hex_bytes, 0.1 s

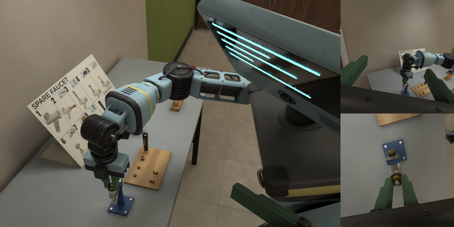R -167 640 475, 0 100 0, 96 0 -27, 18. L 44 257 141, -71 7 70, 70 14 70, 110. Base. Camera 795, 0 62 79, 100 -1 0

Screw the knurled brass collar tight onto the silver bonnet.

803804804800800800B68800800800800800800000800800800
